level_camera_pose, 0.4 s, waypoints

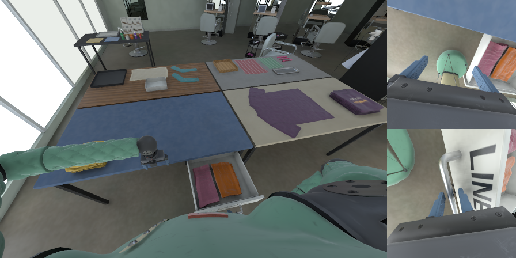R 230 977 101, -12 82 56, -17 -57 80, 32. L -207 698 311, 0 100 0, 98 0 21, 108. Base. Head -12 50. Camera 1671, 0 77 64, 100 0 0
R558744275488582556483443580032 L448675328500600500598500521108 B500500500 E500500

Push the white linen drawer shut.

R557745276488582556483443580021
